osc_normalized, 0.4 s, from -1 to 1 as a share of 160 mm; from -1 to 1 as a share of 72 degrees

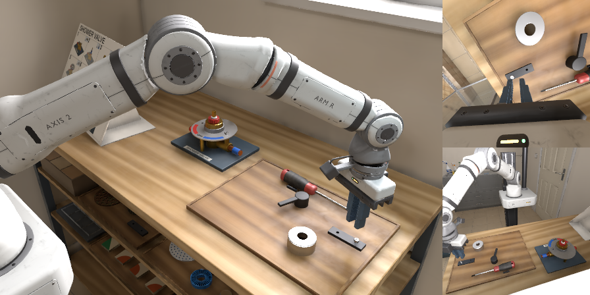R 634 -412 74, 0 0 -100, 35 94 0, 14. Base. Camera -15 -664 639, 61 60 -52, 70 -72 -1

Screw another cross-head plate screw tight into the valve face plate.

[-0.015, -0.063, -0.014, 0.003, -0.004, -0.001, 0.75, 0.000, 0.000, 0.000]
